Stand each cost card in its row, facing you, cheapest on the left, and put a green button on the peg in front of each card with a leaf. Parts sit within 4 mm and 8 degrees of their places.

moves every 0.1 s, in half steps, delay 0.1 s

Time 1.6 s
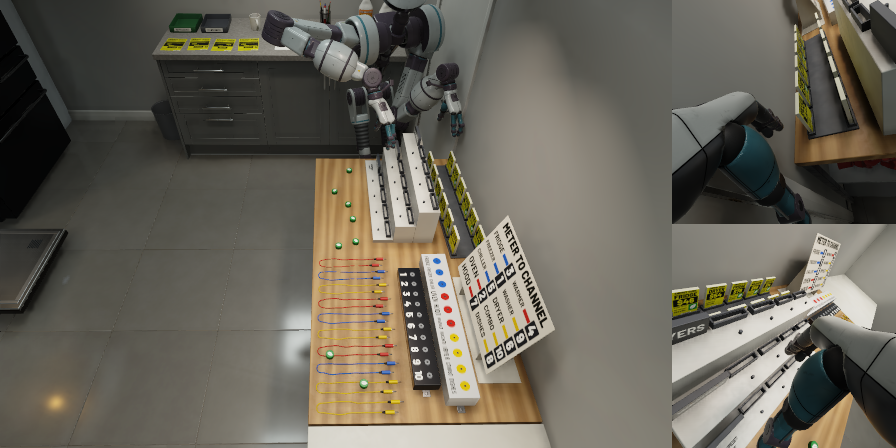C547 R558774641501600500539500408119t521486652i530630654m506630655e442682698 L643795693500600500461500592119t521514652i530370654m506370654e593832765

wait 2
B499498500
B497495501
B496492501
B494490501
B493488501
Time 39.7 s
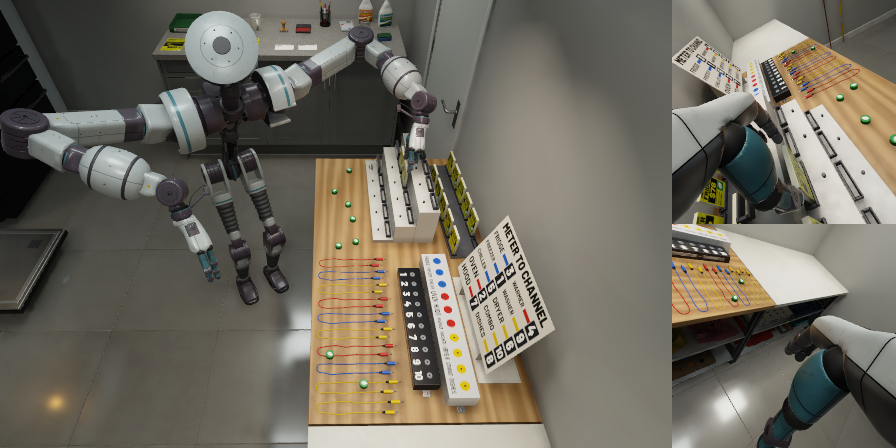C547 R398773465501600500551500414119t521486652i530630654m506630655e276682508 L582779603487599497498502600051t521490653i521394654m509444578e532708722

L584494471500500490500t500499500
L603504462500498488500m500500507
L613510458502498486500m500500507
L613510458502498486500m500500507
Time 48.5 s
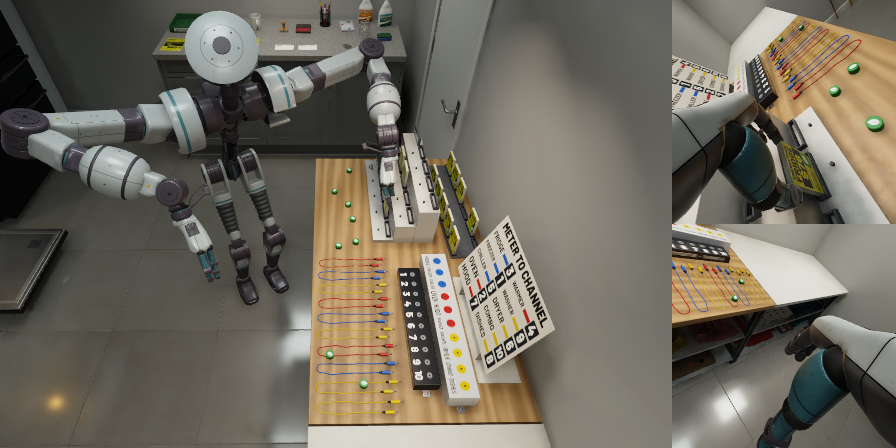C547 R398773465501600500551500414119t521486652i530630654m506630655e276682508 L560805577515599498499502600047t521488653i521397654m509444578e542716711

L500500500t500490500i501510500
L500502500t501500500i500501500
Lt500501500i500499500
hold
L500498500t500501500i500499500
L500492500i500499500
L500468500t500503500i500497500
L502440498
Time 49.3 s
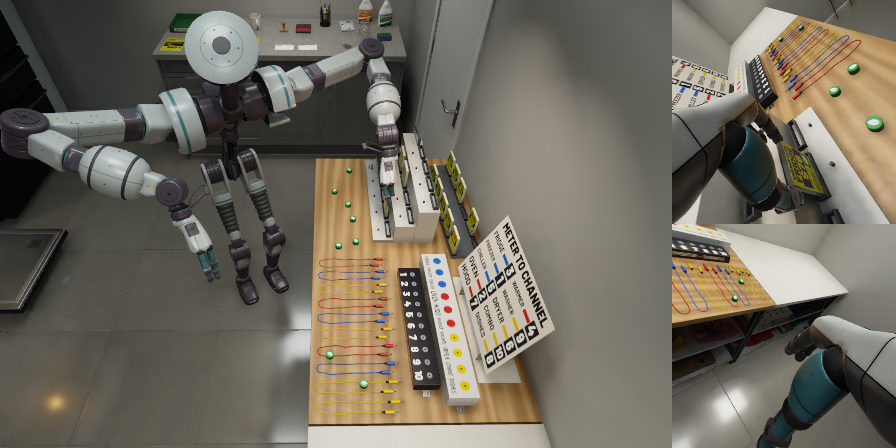C547 R398774465501600500551500414119t521486652i530630654m506630655e276682508 L560804577515599498499502600049t521489653i521396654m509444578e542716712

L507410495t500502500m500500501e490500514
L518398487500500502500t501500500m500501507
L542402471501500504500m500502509
L564422456501500508500m500502509
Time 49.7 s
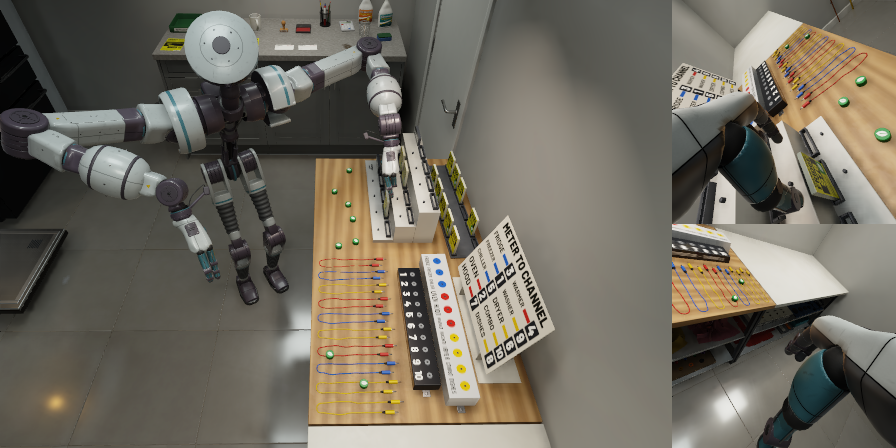C547 R398773465501600500551499414119t521486652i530630654m506630655e276682508 L563784574514599498499502600051t521491653i521393654m509445584e541716712

L584450440500500512500i500501500m500500507
L593476435500498514500m500500505
L599494432500498512500m500499504
L599500432500498510500m500500502
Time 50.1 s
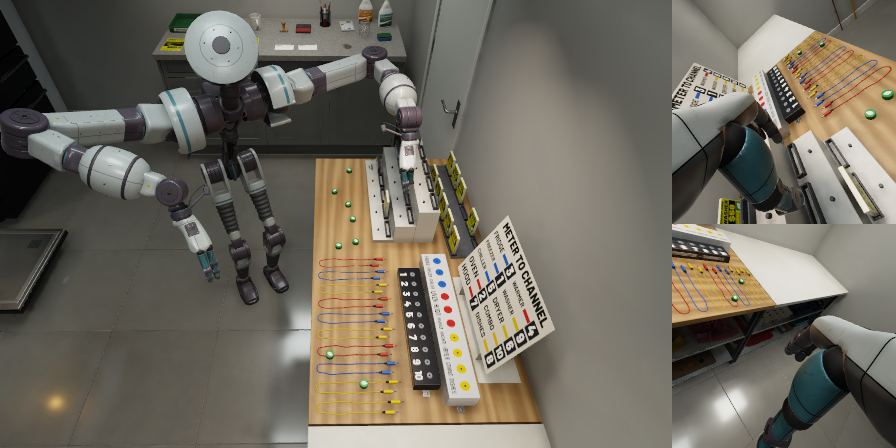C547 R398774465500600500551500414119t521486652i530630654m506630655e276682508 L580777561505600498499502600051t522491653i521394654m509446592e551724698

L597502432500498510500
L597502432500498510500
L599504432499498508500
L599506432499498508500e532534392
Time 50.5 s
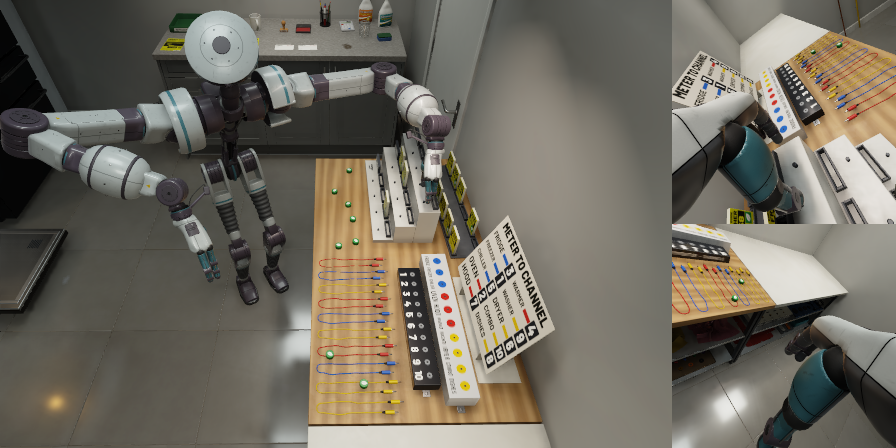C547 R398773465500600500551499414119t521486652i530630654m506630655e276682508 L599778548497600498498502600051t522491653i521394654m509446593e559733678

L598508430500498510500e528528382
L597514432500498510500
L588536440499498508500
L577556448501498506500
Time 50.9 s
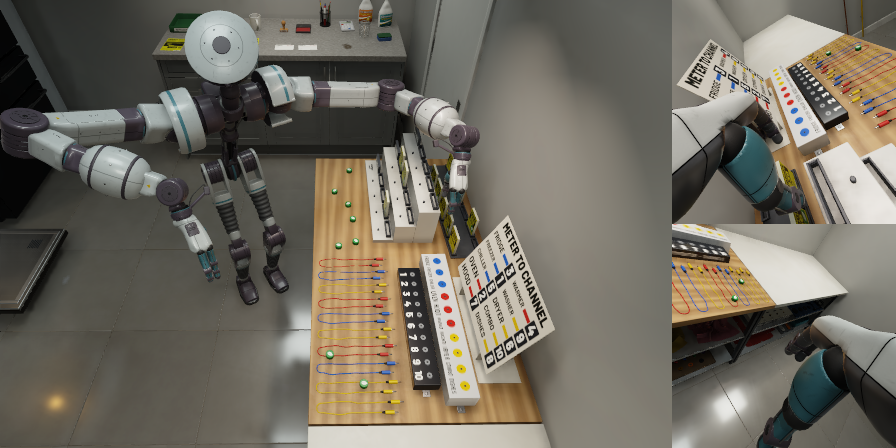C547 R398774465500600500551500414119t521486652i530630654m506630655e276682508 L616779536489599497497502600051t522491653i521394654m509446593e563739654

L557576461501498504500
L538584474
L521586491
L510576498e497520492
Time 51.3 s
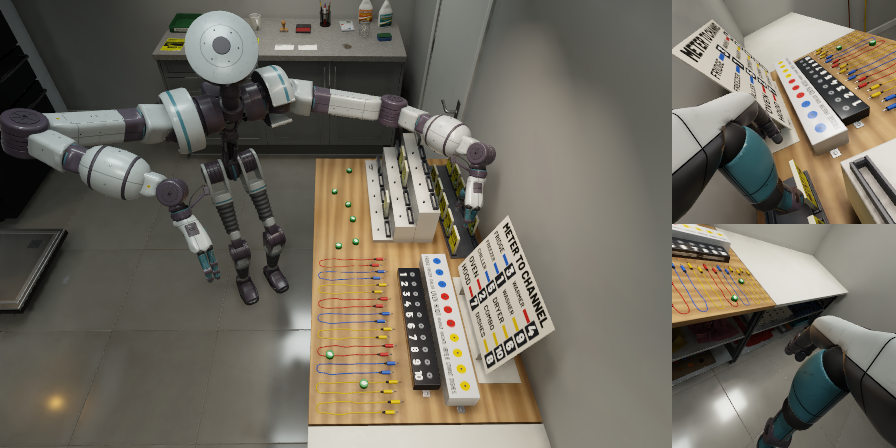C547 R398774465501600500551500414119t521486652i530630654m506630655e276682508 L626796528485599497496502600051t522491653i521394654m509446593e563746640

L502550502
hold
hold
hold
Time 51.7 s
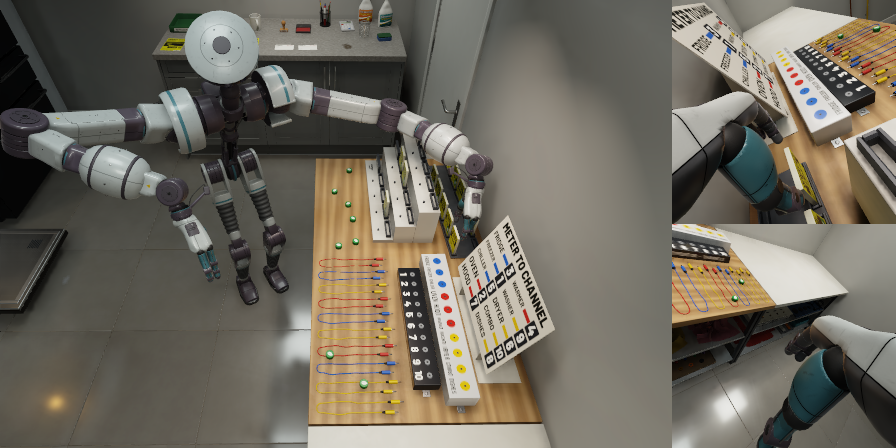C547 R398773465501600500551499414119t521486652i530630654m506630655e276682508 L626802528486599497496502600051t522491653i521394654m509446593e563747640

L498518500502498498500
L496534499
L496536501
L498522498
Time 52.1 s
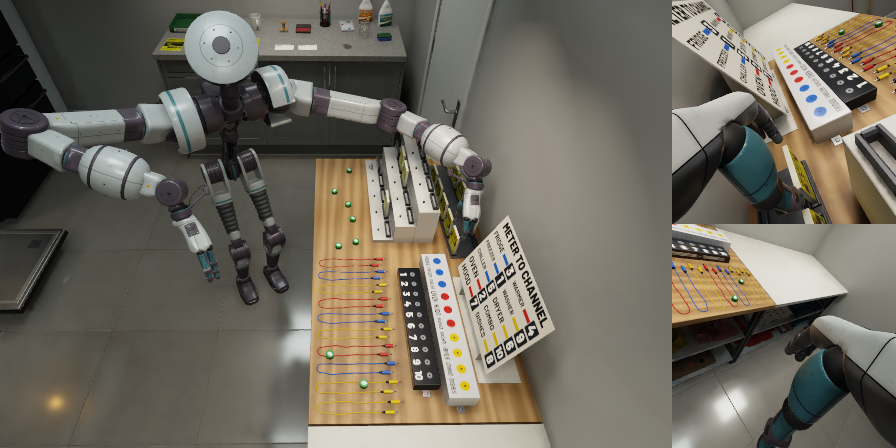C547 R398774465501600500551500414119t521486652i530630654m506630655e276682508 L626807528487599498495501600051t522491653i521394654m509446593e562749640

L500510500
hold
hold
hold
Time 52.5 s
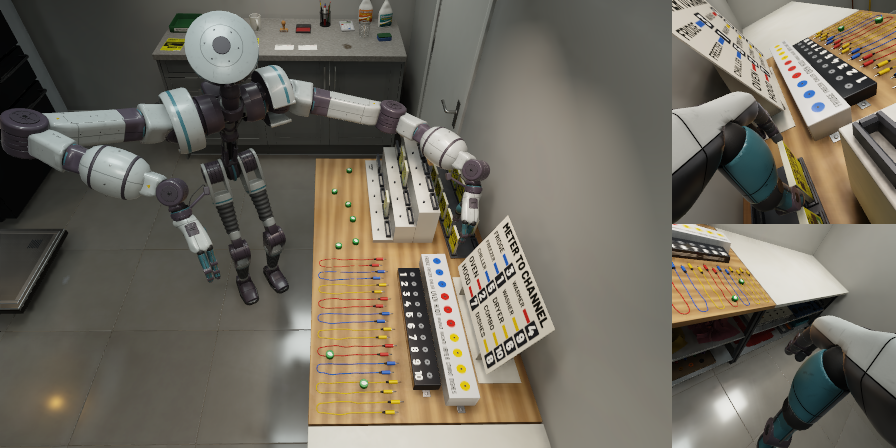C547 R398773465501600500551500414119t521486652i530630654m506630655e276682508 L626809528487599498495501600050t522490653i521394654m509446593e562750640

hold
Lt500496500i501504500
Lt500495500i501506500
Lt500495500i500506500
Lt500497500i500503500
Lt500490500i500510500m500500498
Lt501483499i502517499m500501496
Lt501480498i502519498
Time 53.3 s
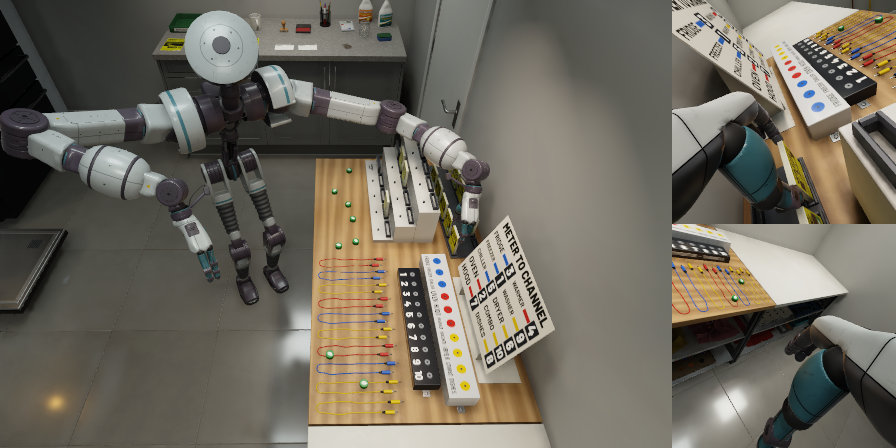C547 R398774465501600500551500414119t521486652i530630654m506630655e276682508 L626809528487599498495501600045t521488653i521398654m509446592e562750640

Lt501479498i502520498m500500496
Li502520498m500500496
Lm500500496
Lm500500496
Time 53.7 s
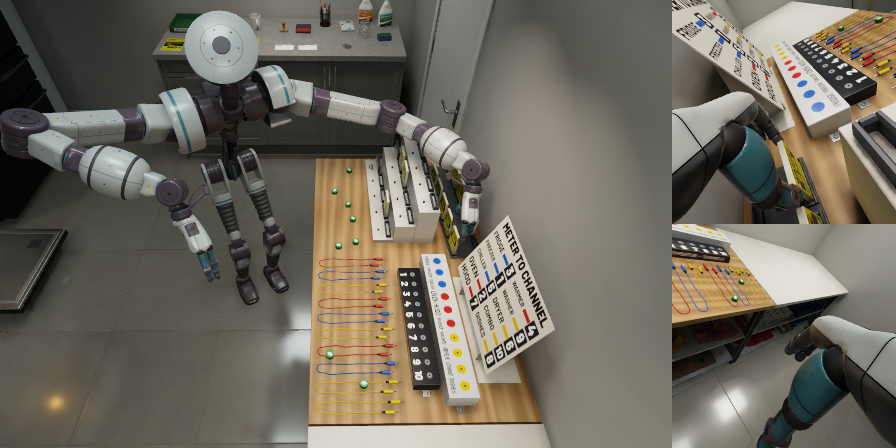C547 R398773465501600500551500414119t521486652i530630654m506630655e276682508 L626809528487599498495501600044t522487653i521398654m509446586e562750640

hold
L500482500m500500496
L500452500
L500418500m500499497
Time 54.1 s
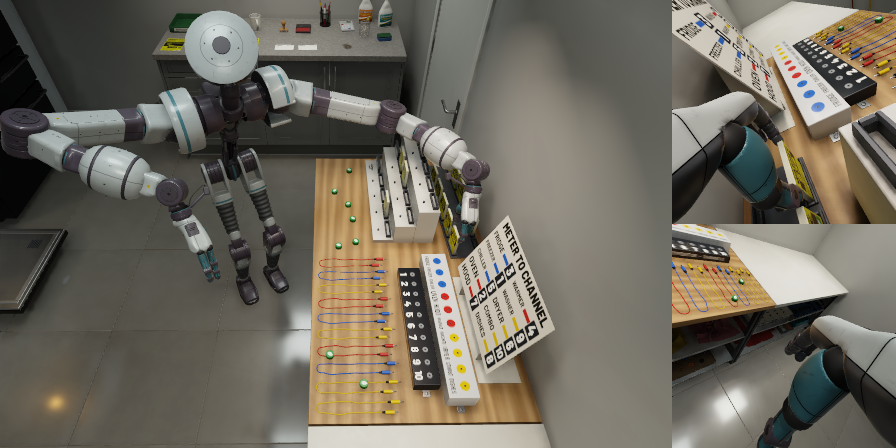C547 R398774465501600500551500414119t521486652i530630654m506630655e276682508 L626807528487599498495501600044t521487653i521398654m509446582e562748641

L500396500
L500386500e506456501
L498382500m500499498e506454501
L495384505e505456503
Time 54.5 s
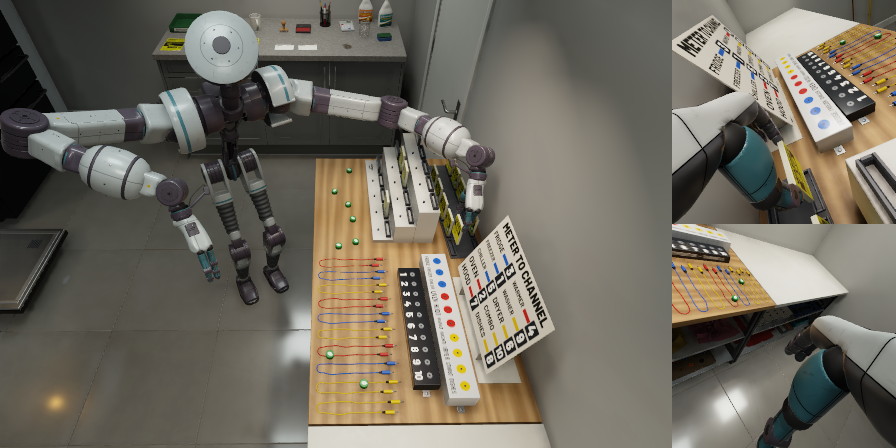C547 R398773465501600500551500414119t521486652i530630654m506630655e276682508 L626783528488599498495502600045t521487653i521398654m509445580e564740642

L490388512e502460512
L476394526
L458410545
L443428564
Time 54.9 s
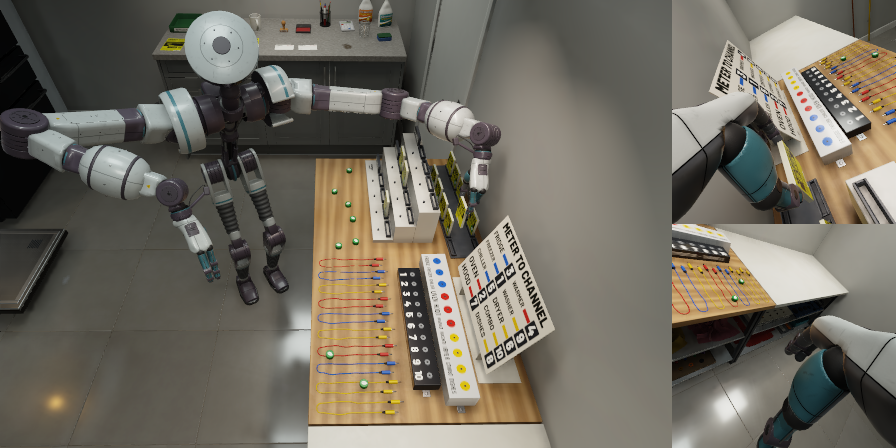C547 R398774465501600500551500414119t521486652i530630654m506630655e276682508 L621763533488599498495501600045t521487653i521398654m509444578e564733648

L433450575498502500500
L426470582498504502500
L422482585
L422486583
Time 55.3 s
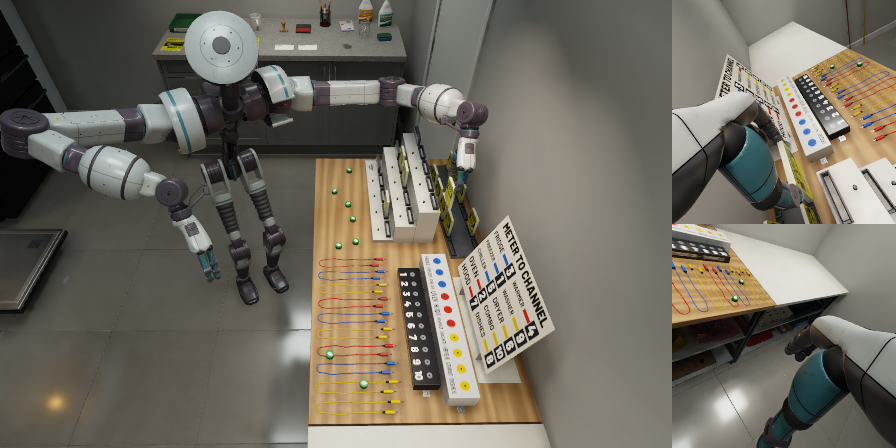C547 R398773465501600500551500414119t521486652i530630654m506630655e276682508 L607755549488599497497502600045t521487653i521398654m509444578e561731670

L420488583500502502500
L420494585
L422504585500504502500
L427524578
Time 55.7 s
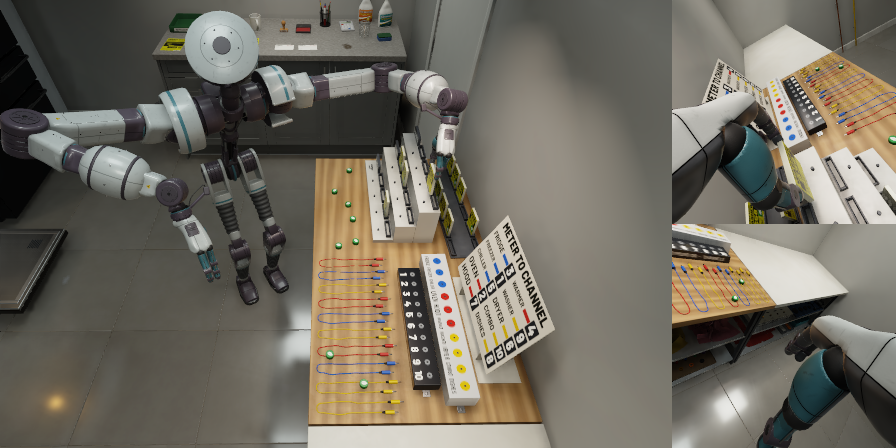C547 R398774465501600500551500414119t521486652i530630654m506630655e276682508 L594754563489599498497502600045t521487653i521398654m509444578e554725692

L439546566
L457568547e463484564
L474584530e476492538
L486588514
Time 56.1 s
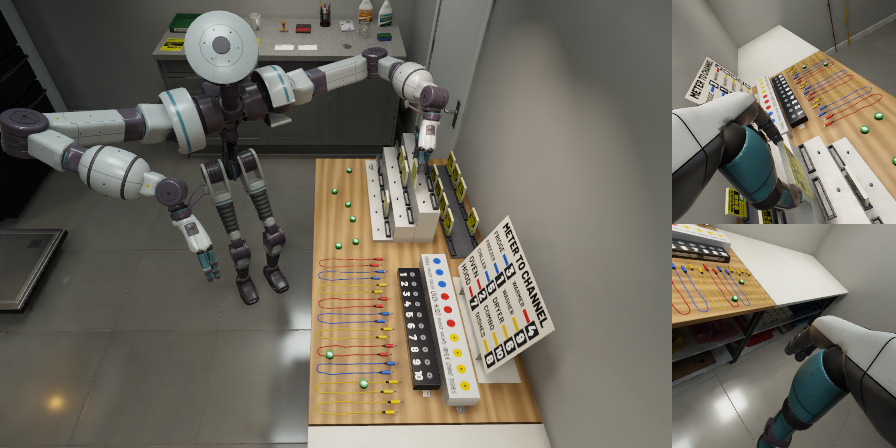C547 R398773465501600500551499414119t521486652i530630654m506630655e276682508 L582763575488599498498502600045t521487653i521398654m509444578e546721706

L495586507
L498562500
L500530500
hold
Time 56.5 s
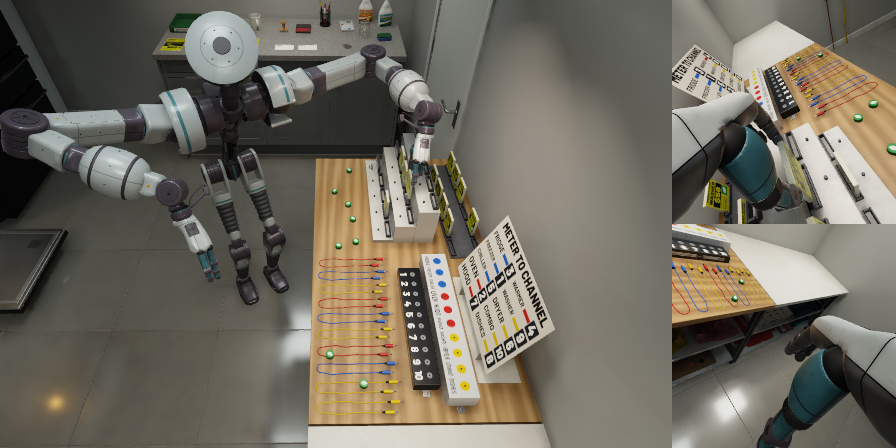C547 R398774465501600500551500414119t521486652i530630654m506630655e276682508 L581778577487599498499502600045t521487653i521398654m509444578e545720707

hold
hold
L498508500
L498516500
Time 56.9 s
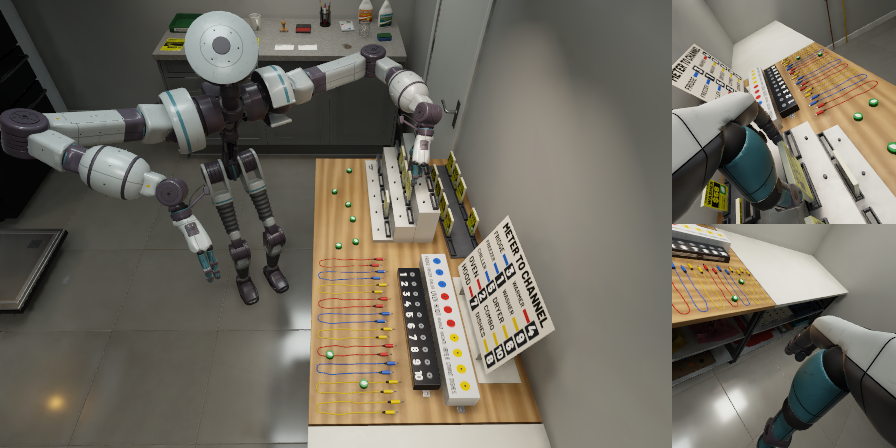C547 R398773465501600500551500414119t521486652i530630654m506630655e276682508 L581778577488599498499502600045t521487653i521398654m509444578e545720707

L498522502
L500524500
L500522500
L500520500
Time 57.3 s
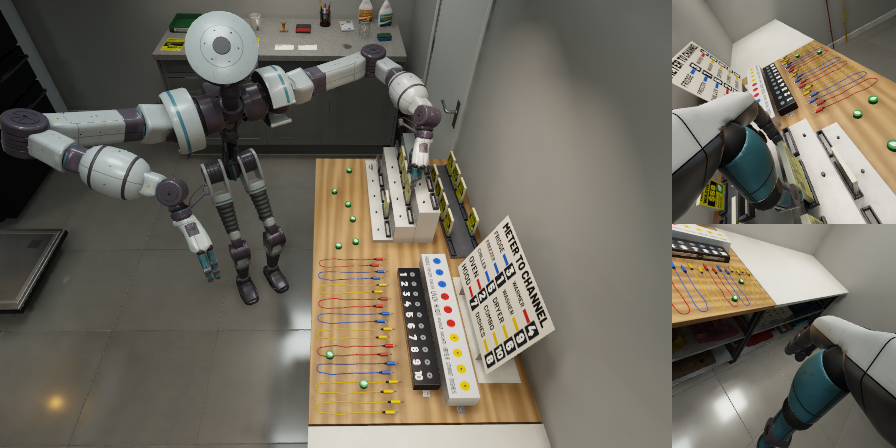C547 R398773465501600500551500414119t521486652i530630654m506630655e276682508 L581783577487599498499502600045t521487653i521398654m509444578e545720707

hold
L500504500
hold
hold
L500502500t500490500i501510500
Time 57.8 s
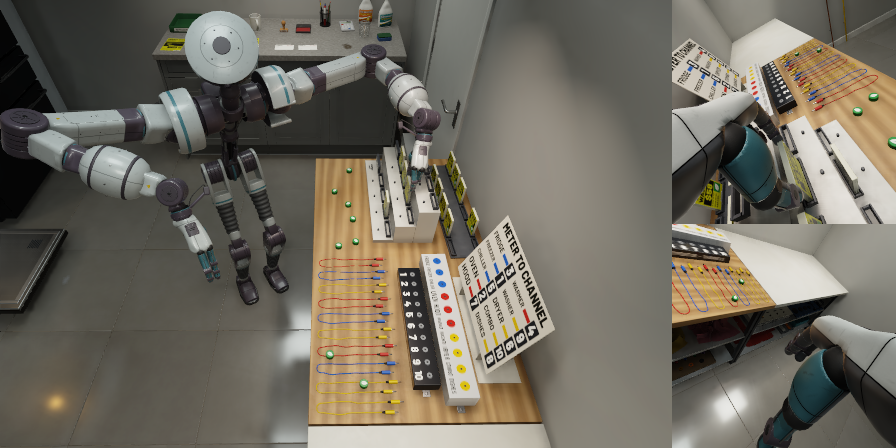C547 R398773465501600500551500414119t521486652i530630654m506630655e276682508 L581785577488599498499502600045t521487653i521398654m509444578e545720707

Lt499500500i500501500
Lt500501500i500499500
hold
L500498500t501500500i500499500
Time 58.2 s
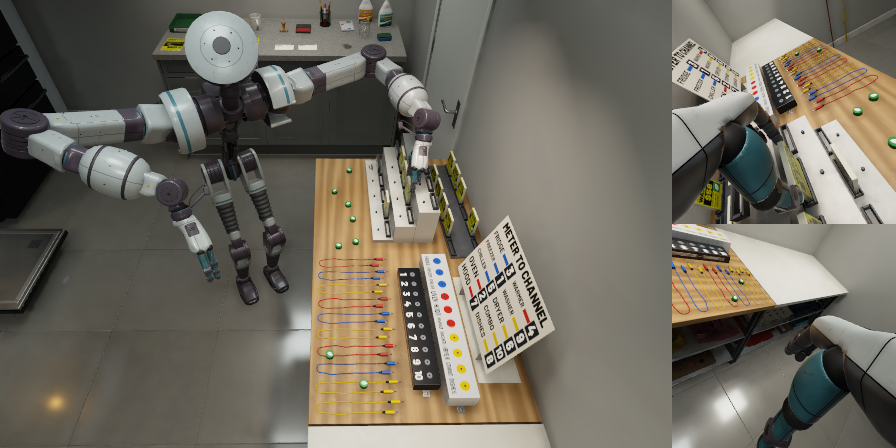C547 R398774465501600500551500414119t521486652i530630654m506630655e276682508 L581785577488599498499502600048t521489653i521396654m509444578e545720707

L500492500t500501500
L500472500t500503500i500497500
L506456497t500503500
L522456488t500502500m500500502
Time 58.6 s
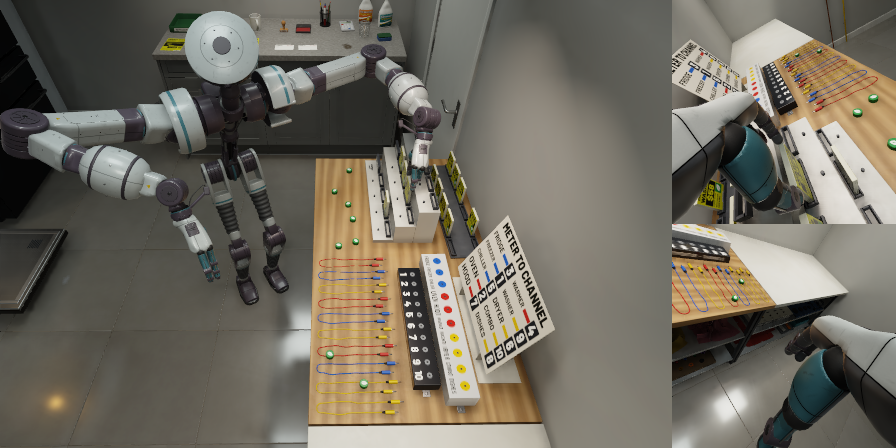C547 R398773465501600500551500414119t521486652i530630654m506630655e276682508 L582779577488599498499502600052t521491653i521394655m509444578e545720707

L541472477t500500499m500501507
L569488463500500502500t500499500
L590500452500498502500m500500507
L601508446m500500507
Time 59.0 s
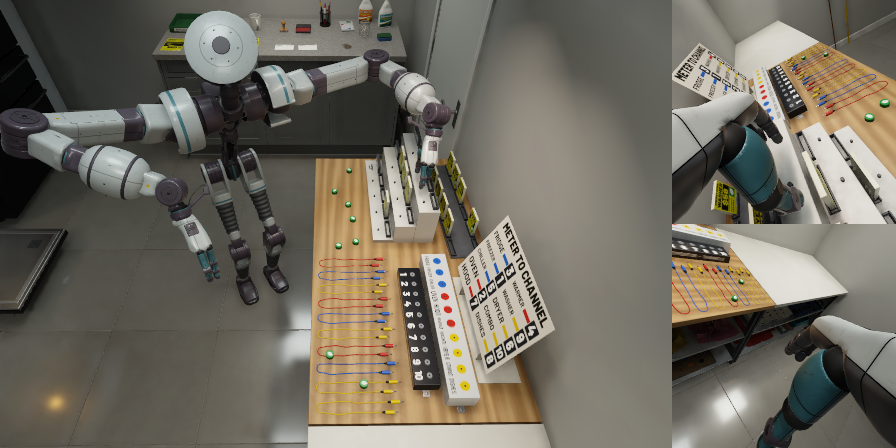C547 R398773465501600500551499414119t521486652i530630654m506630655e276682508 L593776570486599498498502600051t521491653i521393654m509445585e551725697

L601510446i501500500m500500507
L597514448500496498500
L593520449m500500503e533528410
L584540455
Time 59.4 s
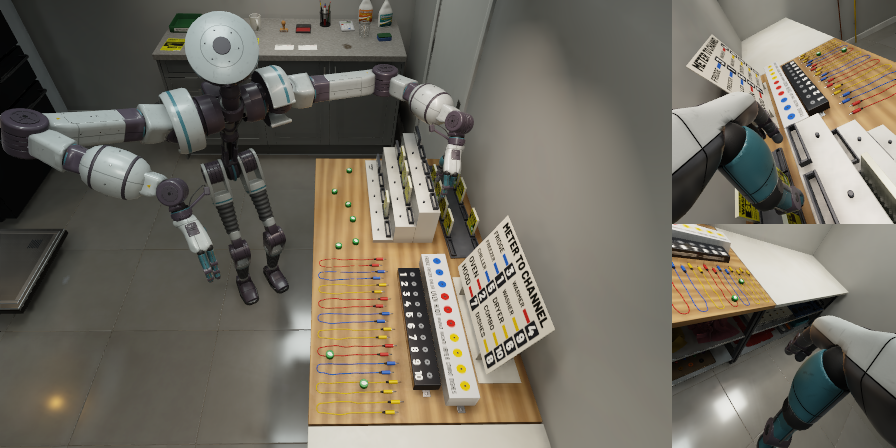C547 R398773465500600500551499414119t521486652i530630654m506630655e276682508 L613779560486599497497502600051t521490653i522393655m509445592e559732679

L573558460502498498500
L554578471
L536584482
L519582493
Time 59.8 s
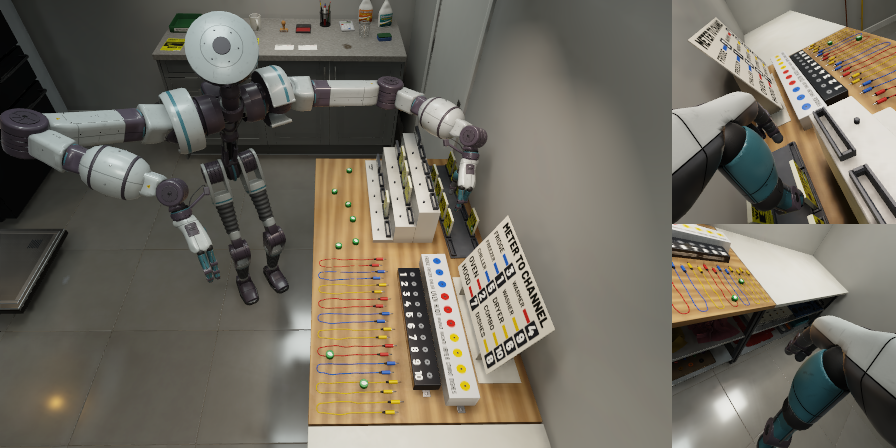C547 R398774465501600500551500414119t521486652i530630654m506630655e276682508 L625795553486599498496501600051t521490653i522393655m509445593e562738665

L508572499
L500544500
hold
hold
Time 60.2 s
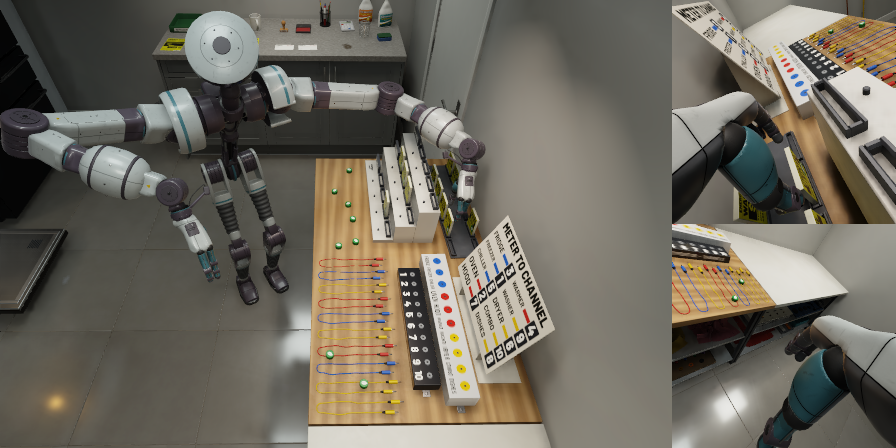C547 R398773465501600500551499414119t521486652i530630654m506630655e276682508 L625803553487599498496502600051t521490653i522393655m509446593e561741664

L500500500500500498500
hold
hold
L498516500
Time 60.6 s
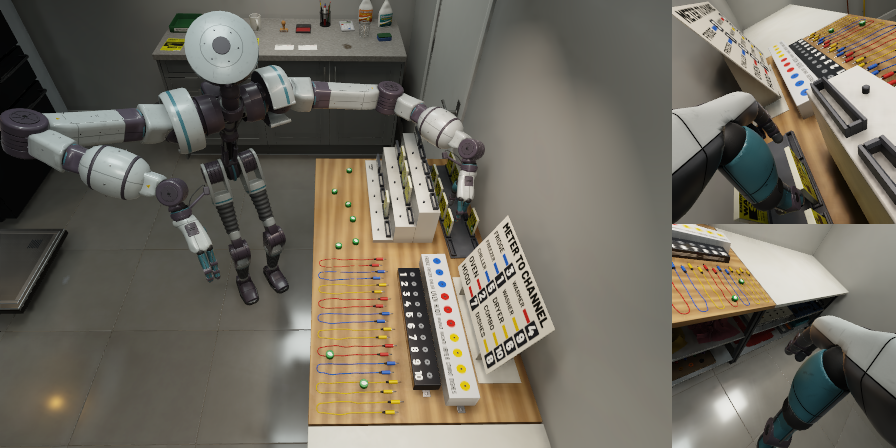C547 R398774465501600500551500414119t521486652i530630654m506630655e276682508 L625803553487599498496502600051t521490653i522393655m509446593e561741664

L494530499e498500502
L494534499
L498520500
hold
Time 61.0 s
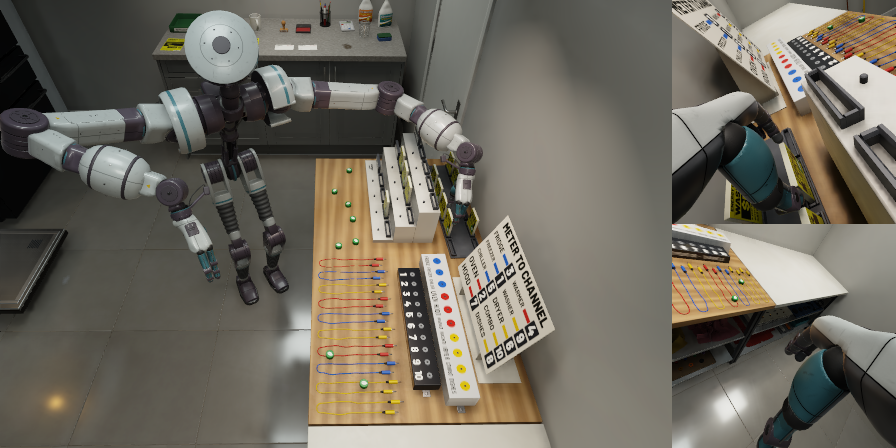C547 R398774465501600500551500414119t521486652i530630654m506630655e276682508 L625808553487599498496502600050t521490653i522393655m509446593e561742664

L500502500
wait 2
Lt500497500i500504500
Lt500496500i500505500
Lt500496500i500505500
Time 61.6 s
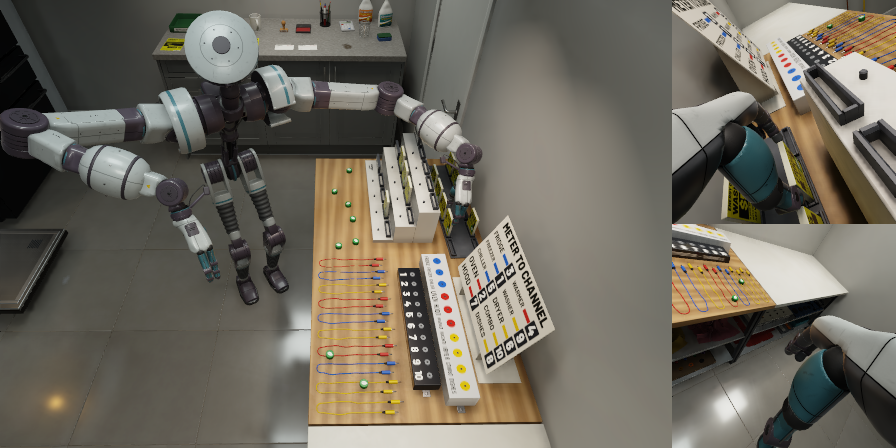C547 R398774465501600500551500414119t521486652i530630654m506630655e276682508 L625808553487599498496502600048t521489653i522396655m509446593e561742664

Lt500500499i500501500
Lt500493500i500507500m500500498
Lt501486499i501515499m500501496
Lt501480499i502520499
Lm500500496
Lt501479498i502520498m500500496
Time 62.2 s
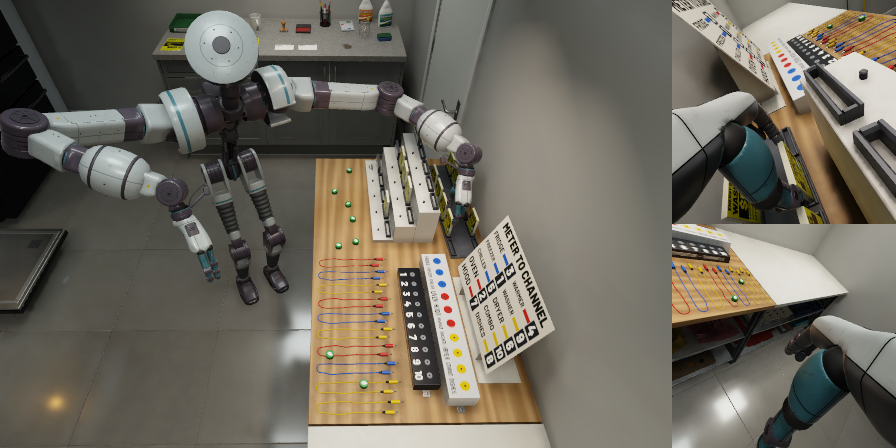C547 R398773465501600500551500414119t521486652i530630654m506630655e276682508 L625808553487599498496502600044t522487653i522398655m509446588e561742664

Lm500500496
Lm500500496
Lm500500496
hold
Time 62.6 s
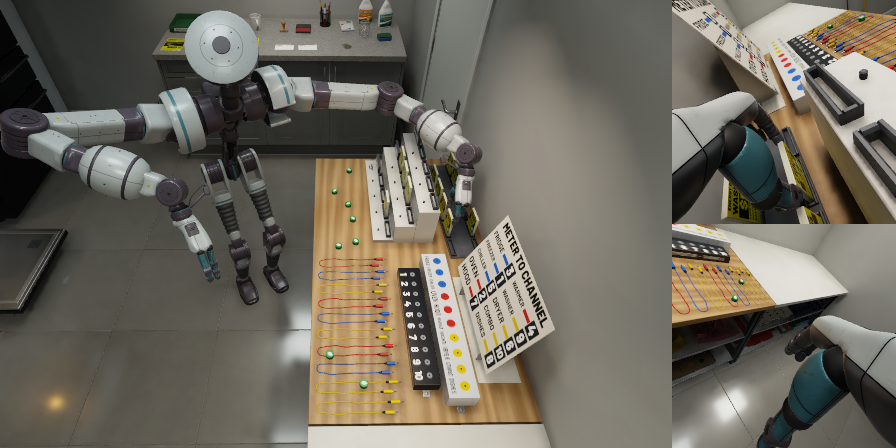C547 R398773465501600500551500414119t521486652i530630654m506630655e276682508 L625808553487599498496502600044t521487653i521398655m509446583e561742664

Lm500500496
L500482500
L500452500
L500416500m500498498
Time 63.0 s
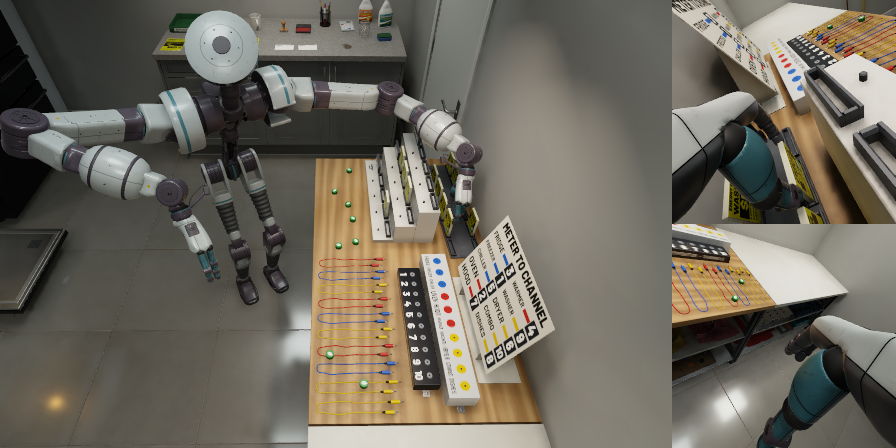C547 R398774465501600500551500414119t521486652i530630654m506630655e276682508 L625802553487599498496502600044t522487653i521398655m509446580e561741665

L498392500
L498382500
L500378500e502470500
L498380498e503468495
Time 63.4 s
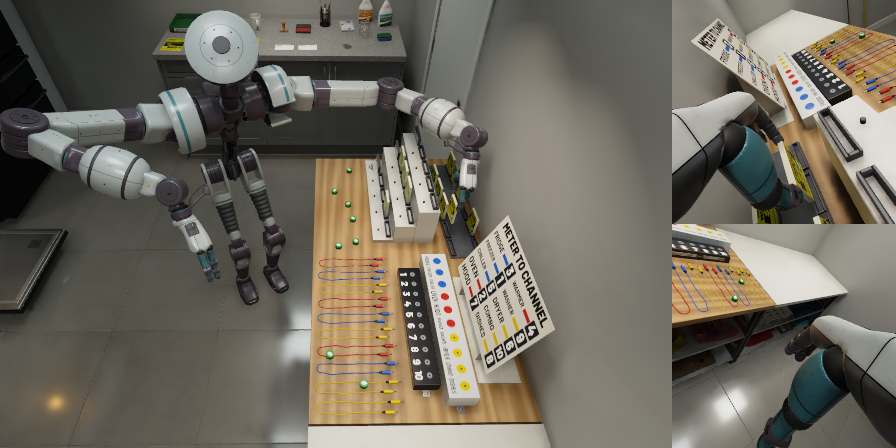C547 R398774465501600500551500414119t521486652i530630654m506630655e276682508 L624779553488599497496502600045t521487653i521398655m509444578e562736666

L494380499e503470493
L475390498e500474502
L453404497e498476514
L425432498e495482531
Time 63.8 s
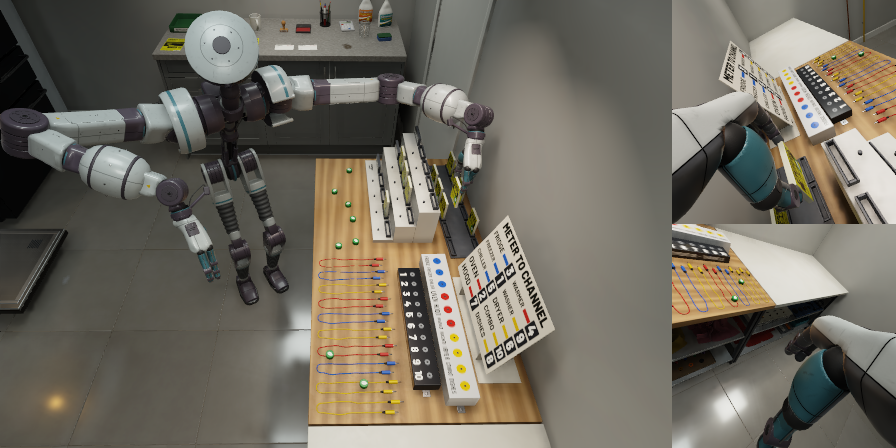C547 R398774465501600500551500414119t521486652i530630654m506630655e276682508 L620760552488599498496502600045t521487653i521398655m509444578e562730667

L402460497500502502500e489488546
L388488495
L382510494
L382520494498502502500
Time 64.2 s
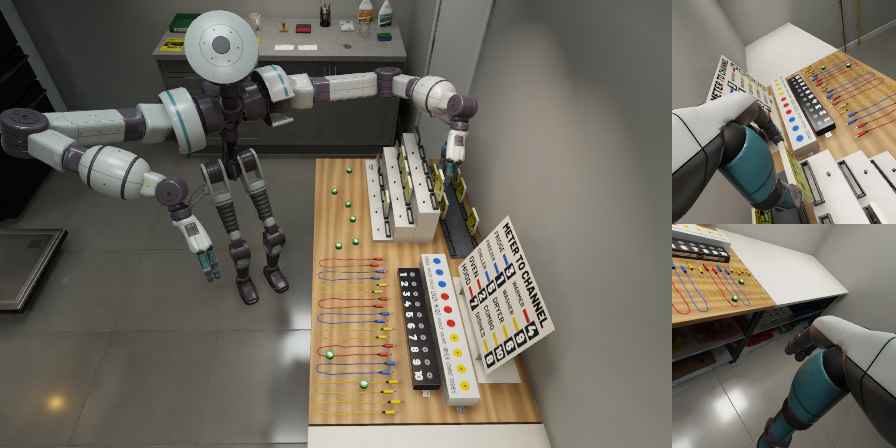C547 R398774465501600500551500414119t521486652i530630654m506630655e276682508 L599756552488599498496502600045t521487653i521398655m509444578e559728677

L382522494498504502500
L384526494
L386536494500504502500
L396550496
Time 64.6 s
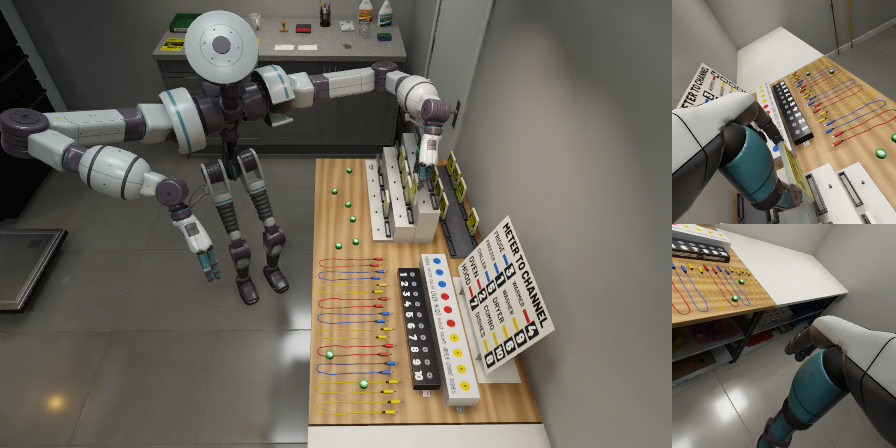C547 R398773465501600500551500414119t521486652i530630654m506630655e276682508 L576761551488599498498502600045t521487653i521398655m509444578e556727686

L412568495
L439580497
L459590498
L478594499
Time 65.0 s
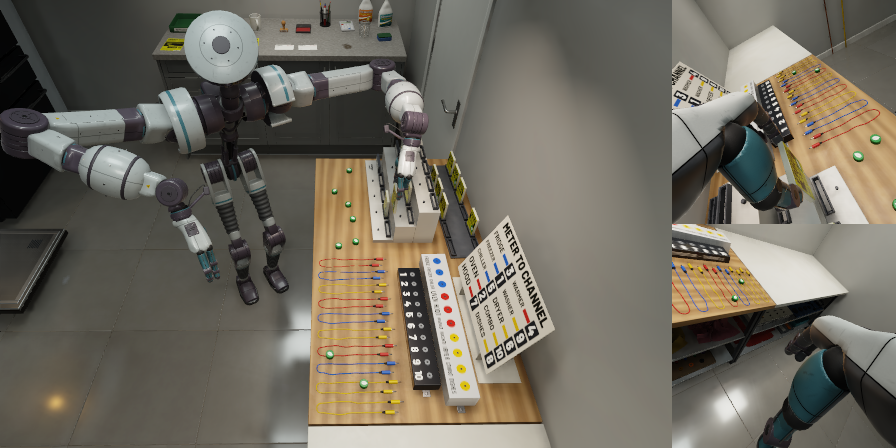C547 R398773465501600500551500414119t521486652i530630654m506630655e276682508 L562776550487599498499502600045t521487653i521398655m509444578e555728690

L490598500
L498594500
L500586500
L500562500
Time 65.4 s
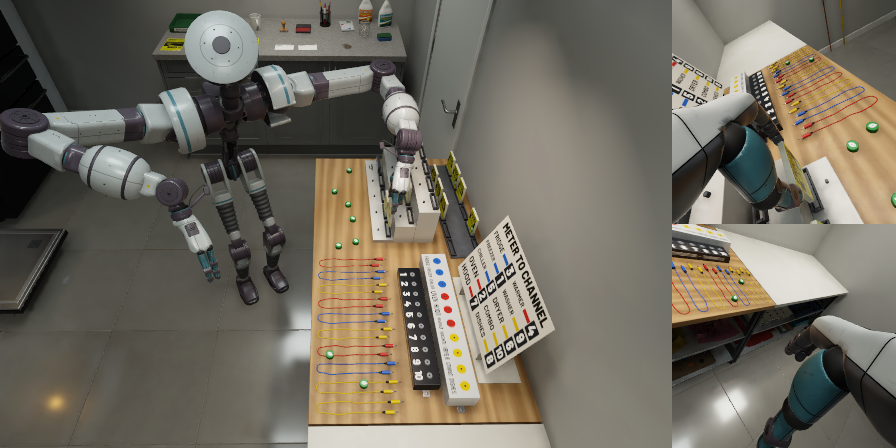C547 R398773465501600500551500414119t521486652i530630654m506630655e276682508 L560796550487599498499502600045t521487653i521398655m509444578e555730689

L500532500
hold
hold
hold
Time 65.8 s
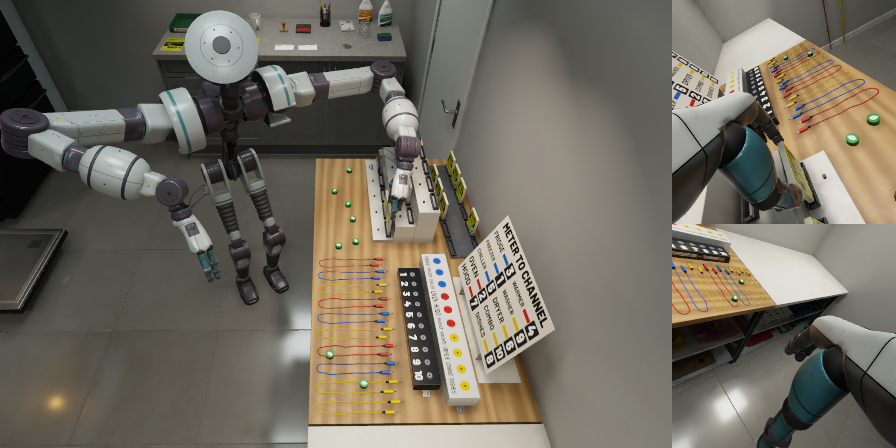C547 R398773465501600500551500414119t521486652i530630654m506630655e276682508 L560799550487599498499502600045t521487653i521398655m509444578e555730689

hold
L502506500498502498500
L502512498
L500520500t500480498
L500522498498500500500
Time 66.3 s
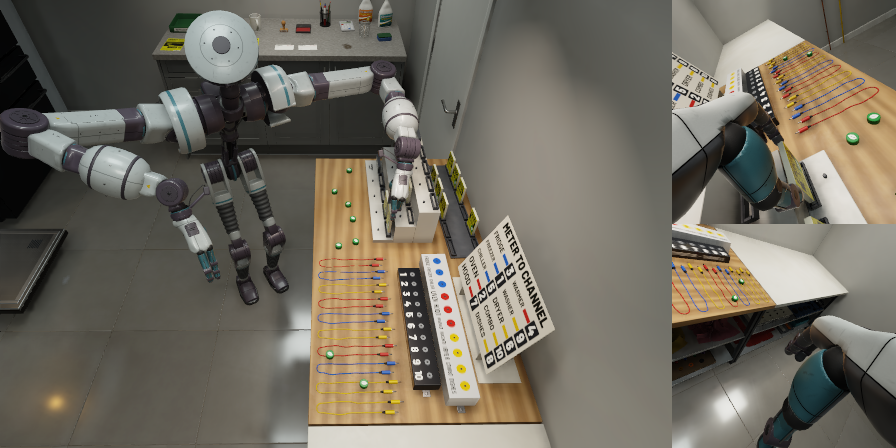C547 R398774465501600500551500414119t521486652i530630654m506630655e276682508 L561801550487599497500503600045t521487653i521398655m509444578e555731689

L500524500
L500520500
L500512500
hold
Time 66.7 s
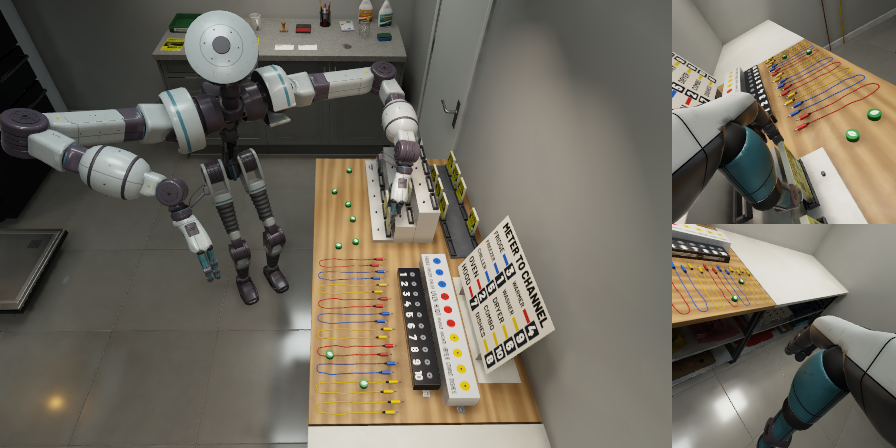C547 R398773465501600500551500414119t521486652i530630654m506630655e276682508 L561805550487599496500504600045t521487653i521398655m509444578e555732689

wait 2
L500500500t500490499i501510499
L500502500t500501500i500501500
Li500499500
hold
L500498500t500501500i500499500
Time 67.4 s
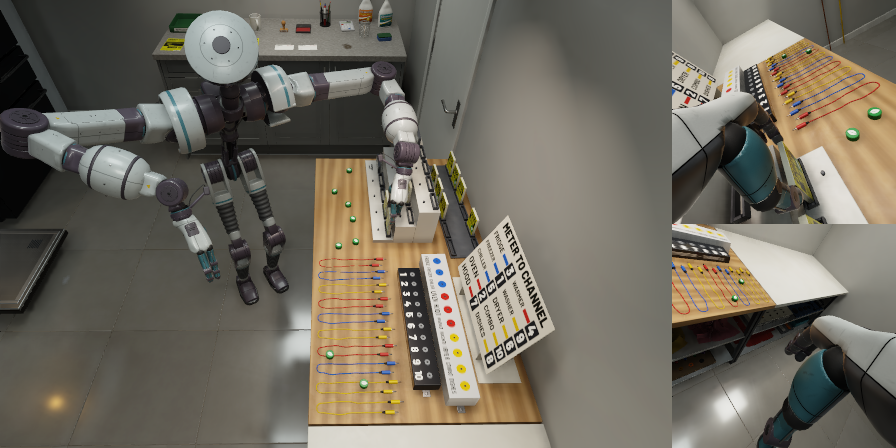C547 R398774465501600500551500414119t521486652i530630654m506630655e276682508 L561805550487599496500504600048t521489653i521396655m509444578e555732689

L500492500i500499500
L500468500t500503500i500497500
L502440500
L508412501t500501500m500501502
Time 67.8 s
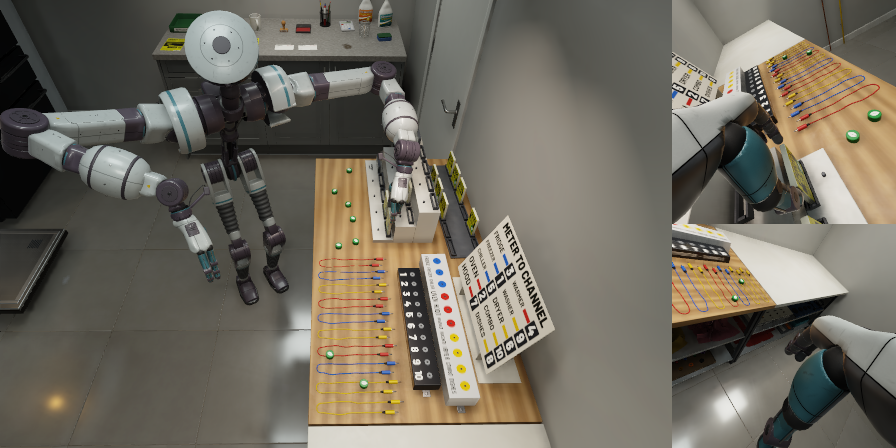C547 R398773465501600500551500414119t521486652i530630654m506630655e276682508 L561799550487599496500504600052t520491653i521394655m509444578e555731689

L519402503m500501507
L545404503502500498500t501499500
L569420503501500496500m500500507
L592446504501498492500m500500507
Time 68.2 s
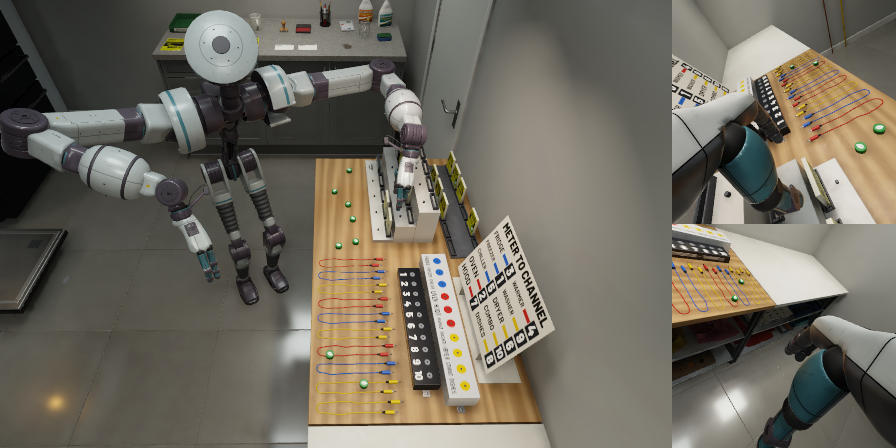C547 R398773465501600500551499414119t521486652i530630654m506630655e276682508 L569781551489599496500504600051t521491653i521393655m509445585e555729689

L604472504502498490500m500500507e511498480
L610490505502498490500m500501505
L618496504502498488500
L621500508500498488500m500500501
